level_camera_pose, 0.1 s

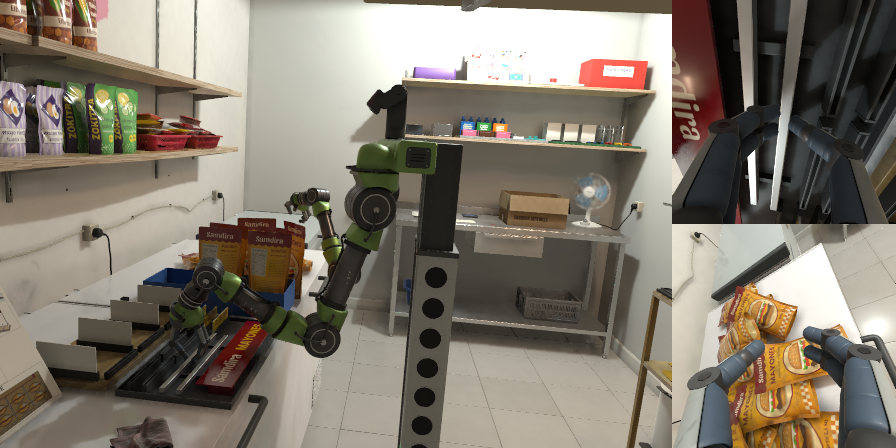R -155 373 2340, -16 63 76, 89 42 -17, 42, tips 0 -30 146, 12 29 147, -12 29 147. L -348 607 1325, 12 99 -1, -99 12 12, 6, tips 0 12 144, 12 -11 146, -12 -11 146. Base. Camera 1477, 1 17 99, 100 -6 0
R461593835484563576589542483042t500500500i500500500m500500500 L413652581512599499401512512006t500500500i500500500m500500500 B500500500

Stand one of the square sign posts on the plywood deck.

L413642581512599499401512512000t500480490i500516493m500515493
